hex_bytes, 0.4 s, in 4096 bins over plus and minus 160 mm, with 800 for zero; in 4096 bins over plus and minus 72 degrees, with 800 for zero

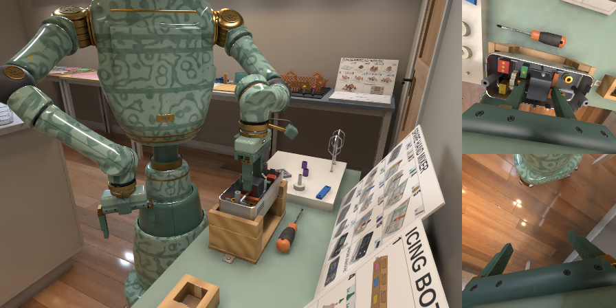R -281 509 679, 0 100 0, 96 0 29, 110. L 54 339 646, 1 100 0, -44 0 -90, 51. Base. Camera 1283, 0 38 92, 100 0 0

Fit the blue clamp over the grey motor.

8008008008008008000008097FA7AE800800800891800800800
